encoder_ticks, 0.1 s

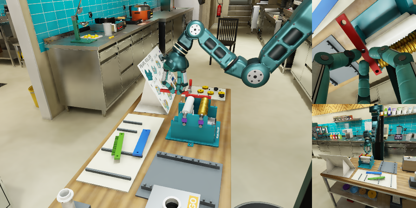R joints 4 24 106 18 -94 159, 532 0 226, -2 0 -100, -91 -41 2, 14, tips 0 -14 150, 16 9 153, -11 7 151. Torso joints 824. Base. Camera 367 815 603, 26 -84 -47, -96 -28 -3
2095,2318,3249,2248,978,3853,14,0,-14,150,16,9,153,-11,7,151,824,0,0,2048

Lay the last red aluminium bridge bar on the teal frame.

2080,2216,3372,2265,955,3849,0,0,-10,148,4,2,146,-5,2,146,824,0,0,2048
